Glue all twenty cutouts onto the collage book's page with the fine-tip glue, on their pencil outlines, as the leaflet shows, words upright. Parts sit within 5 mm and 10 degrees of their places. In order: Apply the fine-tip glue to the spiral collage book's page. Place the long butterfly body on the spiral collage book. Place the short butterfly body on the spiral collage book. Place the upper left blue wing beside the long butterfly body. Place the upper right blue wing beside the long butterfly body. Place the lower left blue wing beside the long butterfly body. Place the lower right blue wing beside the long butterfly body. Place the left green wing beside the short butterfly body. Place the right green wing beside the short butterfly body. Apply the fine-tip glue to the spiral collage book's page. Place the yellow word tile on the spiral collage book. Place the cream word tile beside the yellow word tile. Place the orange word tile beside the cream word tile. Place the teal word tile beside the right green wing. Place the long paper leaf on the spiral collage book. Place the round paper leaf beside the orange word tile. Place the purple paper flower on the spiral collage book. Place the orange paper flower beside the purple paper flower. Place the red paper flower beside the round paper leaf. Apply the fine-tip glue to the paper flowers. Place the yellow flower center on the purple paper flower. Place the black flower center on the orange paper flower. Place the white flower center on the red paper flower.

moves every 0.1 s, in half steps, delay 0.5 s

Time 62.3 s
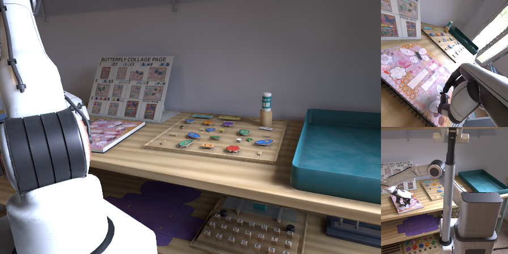C518 R396583483501600500599499484000t524553655i526579657m509563589r485560580l469559573e413475404

hold
R503500499
hold
hold
hold
R503500499
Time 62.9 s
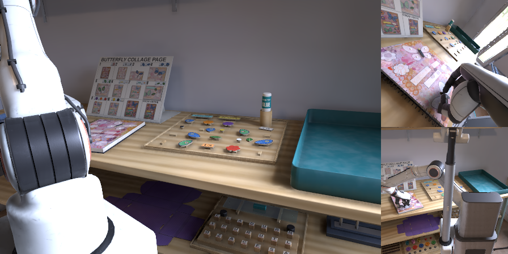C518 R395585484500600500599500485000t524553655i526579657m509563589r485560580l469559573e412476404

R505504498t502505497m500501500r500501499
R507504499
R507504499
R504504500
R503506499
R501506498
R501504498
R501498498
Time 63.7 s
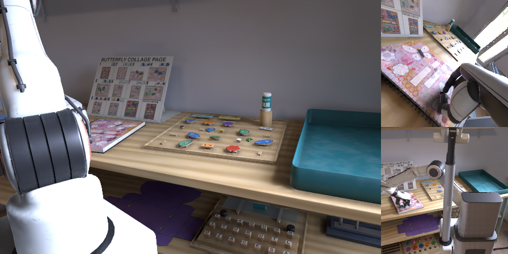C518 R396586484500600500599500485000t525553654i526579657m509564589r486561579l469559573e412476405

hold
hold
hold
hold
hold
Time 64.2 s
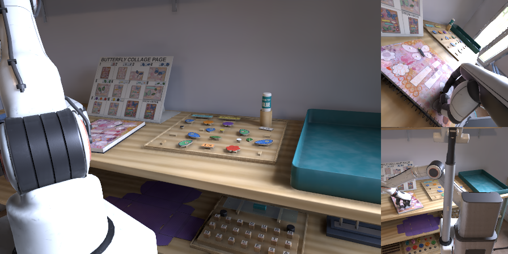C518 R396587484500600500599500485000t525553654i526579657m509564589r486561579l469559573e412477405

Rt500503499i500498499
Rt500501500i500499500
Rt500499500i500501500
Rt500498500i500502500
Rt500497500i500503500
Rt500498500i500503500m500499505r500499502l500499502
hold
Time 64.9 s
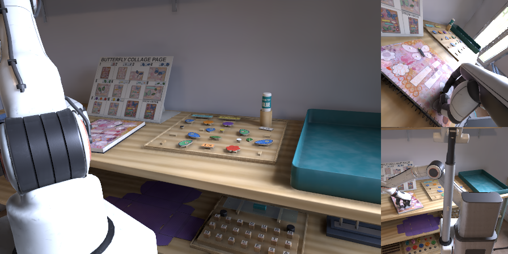C518 R396587484500600500599500485000t525553654i526579657m509564589r486561579l469559573e412477405

Rm500499504r500499502
Rr500499503l501500502
hold
Rl501499502
hold
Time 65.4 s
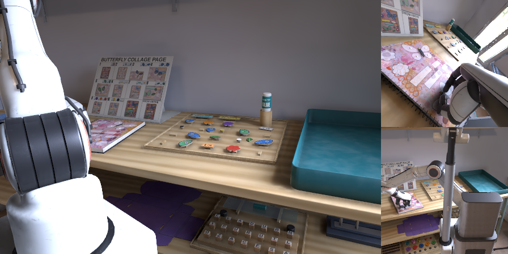C518 R396587484500600500599500485002t525550654i526582657m509563592r486560580l469558574e412477405

hold
Rt499505500i500495500m499499511r500498510l501498508
hold
Ri500495500r500499508
Rt500499500i500498500
Rt500501499i500498499r500501499
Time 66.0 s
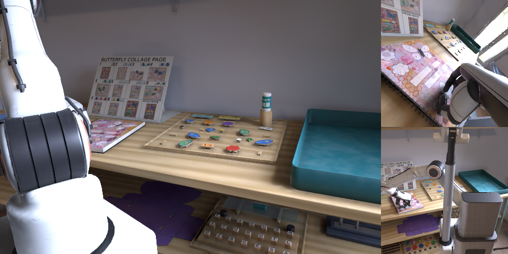C518 R396587484500600500599500485002t525550654i526583657m509563594r486559584l469557577e412477405

Rt501504498i501496498m500500496r500500496l501501497
Ri501496497l501501496
Ri501495498m500500495r500500496
Rm500500496r500500496l501501496
Rm500500496r500500496
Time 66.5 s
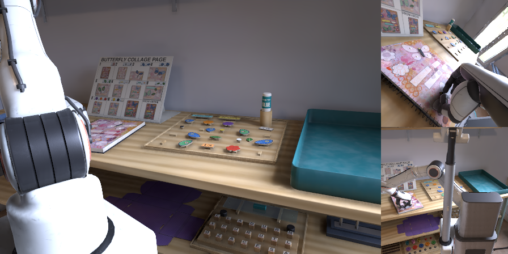C518 R396587484500600500599500485000t524553655i526579657m509562605r486557594l470555585e412477405

Rm500500496r500501496l500501497
R499500497500498500500m500500496r500501496l500501497
R497500496500496500500m500500496r500501496l500501497
R497500496500496500500m500500496r499501496l500501497
R497502496m500501496r499501497l500501497
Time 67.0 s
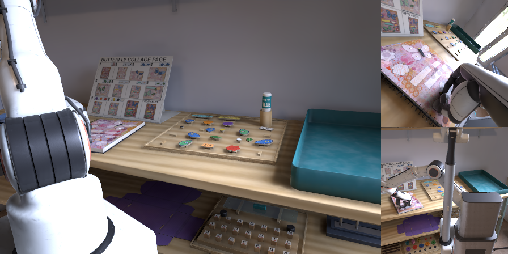C518 R396587484500600500599500485000t524553655i527579657m509562598r486557588l470557579e412477405

Rt500503499i500497499m500500499r500500499l500500499
Rt500501500i500499500m500500502r501499502l500499501
Rt500499500i500501500
Rt500498500i500502500m500500502l501500502
Rt500497500i500503500
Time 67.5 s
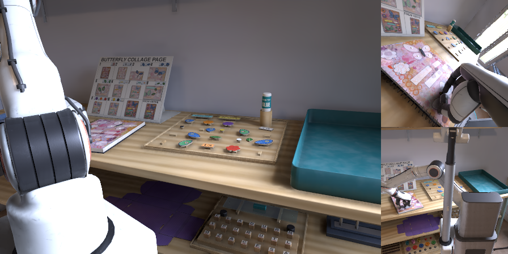C518 R396587484500600500599500487000t525553655i527579657m509562592r486558582l470558574e412476405

Rt500497500i499504500
hold
Ri499504501
R503500499
hold
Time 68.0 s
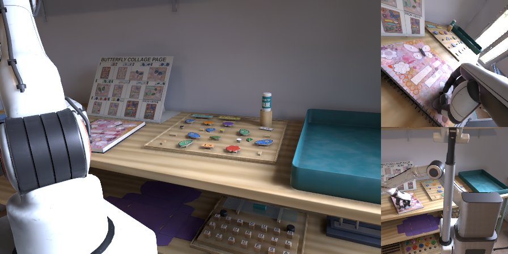C518 R396587484500600500599500487000t524552655i527580656m509562593r487557583l469558575e412476405

Ri500502502
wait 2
R508484498500498500500
R519468499500496500500t500498500i500506502m500500502r500500501l500499501
R550460500500492500500t500493500i499509500m500500506r499499503l500499502
R582464499500486500500t499487501i498512498m500500508
R604472497500480500500t500490501i498508498m500500508r499499503l500499502
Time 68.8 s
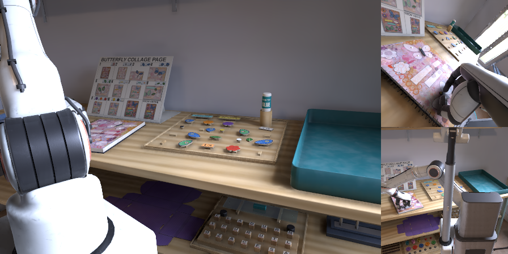C518 R396587484500600500599500487002t524549655i526583656m509562593r487557584l470558576e412476405

R608480497500480500500t500494500m500500506r500500503l500499502
R610484498501480498500r500500503l500500502
R610486498501480498500r500500503l500500502
R613488497501480498500m500500501r500500503l501500502
R613490497501480498500r500500503l501500502
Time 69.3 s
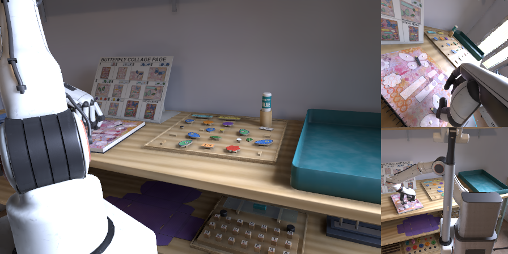C518 R409579483500600500600500496017t524540655i525594657m509562600r486556586l469557578e419470399

R613492497502480496500r500500503l501500502
R613494497502480496500r500501502l500500503
R615496498502478496500r500501502
R615496498502478496500l500499502
R613496497502480496500
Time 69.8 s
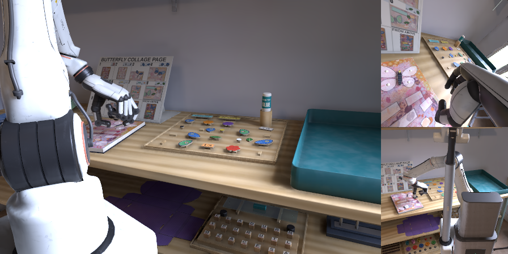C518 R439576483499600499599501516021t524536655i524597656m509562605r486556591l469556581e433461387

R611498496502482496500
R610500498502480496500
R606502497502480496500
R592502497502484496500
R574504497504488497500
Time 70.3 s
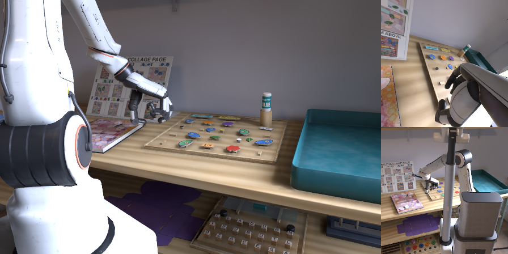C518 R470575483499600499593501536021t524537655i524597656m509562605r486557594l469556585e443457378

R547504498
R524504497501498498500
R510502498
hold
R500498500501500498500
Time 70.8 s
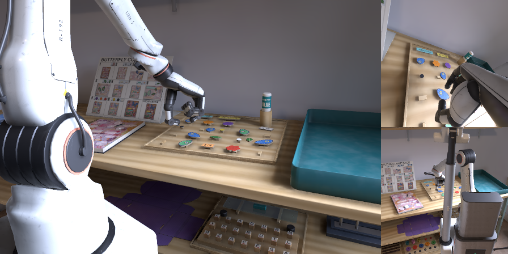C518 R497576482499600499586501552021t524537655i524597656m509562605r486557594l469555585e449457376

hold
R498500499
R496512503
R495526504503500499500
R496536503
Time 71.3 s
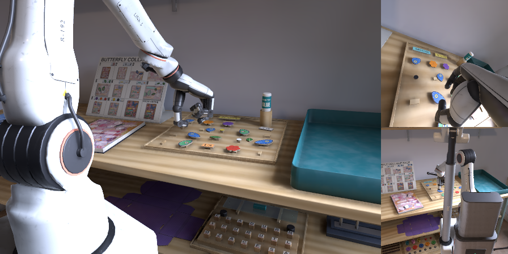C518 R502577482499600499584501554021t524537655i524597656m509562605r486557594l469555585e451457377

R497538501
R500528500
R501516498
R499504497
R499500497
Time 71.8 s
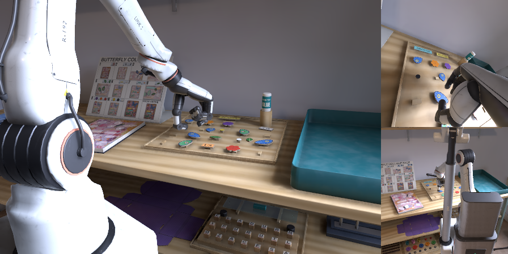C518 R501581483500600500584500554021t524537655i524597656m509562605r486557594l469555585e451458379

hold
Rt500503499i500497500
Rt500505499i500495500
Rt500505500
Ri500495500
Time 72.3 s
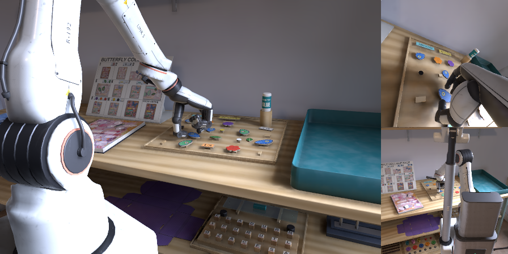C518 R501587484500600500584500554021t524537655i524597656m509562605r486557594l469555585e452459383

Ri500495500
Rt500497500i500499500
Rt500500498i500498498m500500498r500500498l501500498
Rt501503498i501497498m500499495r500500496l501501496
Rt501505498i501495498r500500496
Rm500500495r500500496l501501496
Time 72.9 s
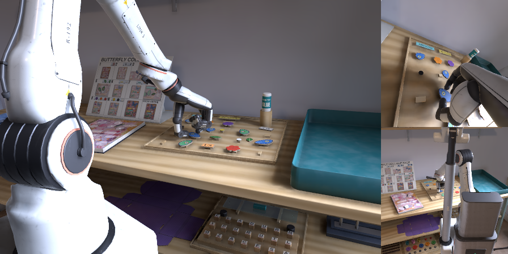C518 R501587484500600501584499554014t524541655i524592657m509562605r486557594l469555585e452459383

Rt500505499m500500495r500500496l501501496
Rr500500496
Rm500500496r500501496l500501497
R501496498m500500496r500501496l500501497
R501486498
